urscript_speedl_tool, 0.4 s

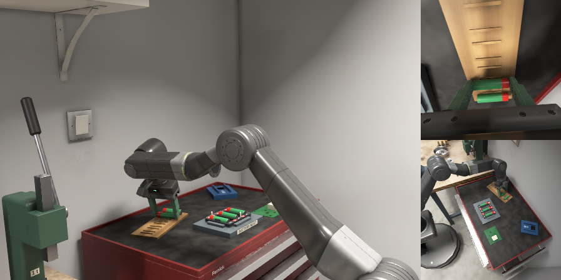R -156 464 1362, 12 94 32, -94 0 35, 64. Base. Camera 492, 0 17 99, 100 3 0

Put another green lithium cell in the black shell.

speedl(in_tool([-0.009, -0.001, -0.020, 0.01, 0.00, 0.00]), a=5)
rq_move(130)
set_base([0.000, 0.000, 0.000])
